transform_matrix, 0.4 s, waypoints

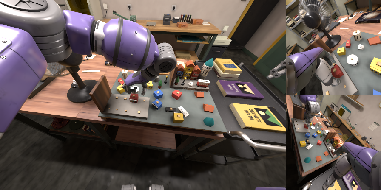R 329 -430 284, 0 0 -100, 88 48 0, 96, tips 15 -12 123, 21 106 124, 4 106 125, -13 107 122. L 463 33 122, 0 0 -100, -24 -97 0, 52, tips 15 -13 124, 24 -81 125, 7 -81 125, -10 -40 66. Base. Head 0 49. Camera 141 0 465, 66 0 -75, 0 -100 0
right matrix: -0.479 0.878 0.002 0.329 0.878 0.479 0.000 -0.430 -0.001 0.001 -1.000 0.284; gripper: 0.096; thumb: 0.015 -0.012 0.123; index: 0.021 0.106 0.124; middle: 0.004 0.106 0.125; ring: -0.013 0.107 0.122
left matrix: 0.971 -0.240 0.001 0.463 -0.240 -0.971 0.003 0.033 0.000 -0.003 -1.000 0.122; gripper: 0.052; thumb: 0.015 -0.013 0.124; index: 0.024 -0.081 0.125; middle: 0.007 -0.081 0.125; ring: -0.010 -0.040 0.066
base: 0.000 0.000 0.000
head: -0.002 0.849

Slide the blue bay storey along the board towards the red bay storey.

right matrix: -0.479 0.878 0.002 0.329 0.878 0.479 0.000 -0.430 -0.001 0.002 -1.000 0.284
left matrix: 0.731 -0.682 -0.004 0.486 -0.682 -0.731 0.000 -0.038 -0.002 0.003 -1.000 0.114; ring: -0.010 -0.041 0.065
